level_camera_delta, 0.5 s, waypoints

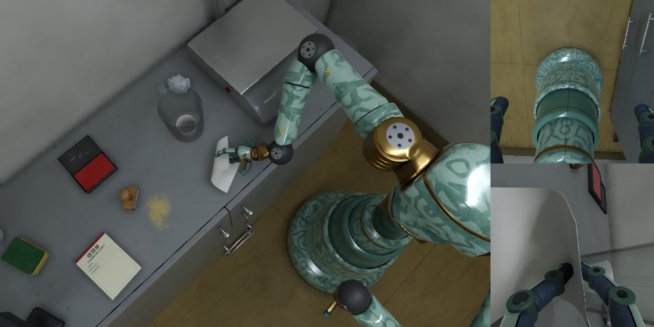R -64 945 320, -91 42 7, -38 -87 31, 0, tips 0 -4 98, 0 6 99. L 231 990 -32, 0 100 0, -69 0 72, 83, tips 0 50 96, 0 -49 97. Camera 1015, 0 95 30, 100 0 0

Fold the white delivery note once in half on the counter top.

R508525496510501522501t500508496i500488494 L500500500500500500500
